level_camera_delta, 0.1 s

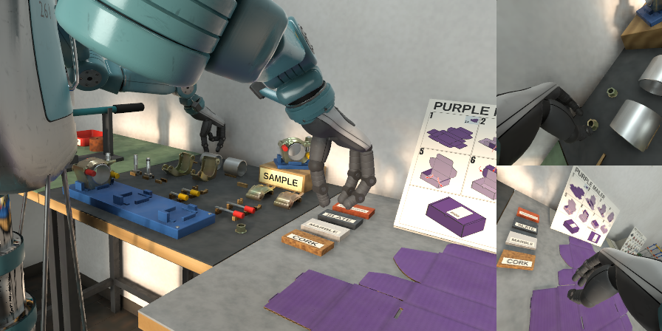R 137 190 571, -1 100 0, 96 0 26, 17, tips 15 31 124, 21 63 125, 4 63 125. L -98 290 1294, 0 100 0, -78 0 -62, 14, tips 15 -26 125, 15 -67 125, 6 -43 74. Base. Camera 335, 1 25 97, 100 -6 0

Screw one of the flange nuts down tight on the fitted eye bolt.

R500500500500500500501t500500500i500501500m500500500 L501503500500500500501t500500500i500500500m500500500 B500500500
